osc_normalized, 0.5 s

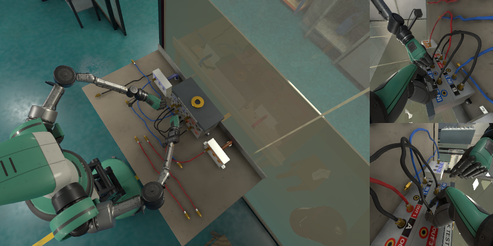R 691 -13 131, 81 -3 -59, 4 100 0, 7, tips 15 31 124, 16 62 125, 6 43 73, -10 40 65, -22 40 57. L 651 137 176, 81 1 -59, 0 100 0, 6, tips 15 -32 124, 15 -63 126, 7 -43 74, -10 -40 66, -21 -39 60. Base. Camera 326 -355 1354, 28 24 -93, 81 -58 9

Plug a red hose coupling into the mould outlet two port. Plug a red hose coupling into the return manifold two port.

[-0.245, -0.108, 0.206, -0.001, 0.011, -0.141, 0.86, 0.000, 0.000, 0.000, -0.002, -0.008, 0.000, 0.000, -0.002, 0.008, 0.000, -0.002, 0.006, 0.000, 0.000, 0.007, -0.081, 0.022, 0.003, -0.001, 0.002, 0.146, 0.87, 0.000, 0.000, 0.000, 0.000, 0.000, 0.000, 0.000, 0.000, 0.000, 0.000, 0.000, 0.000, 0.000, 0.000, 0.000, 0.000, 0.000, 0.000]
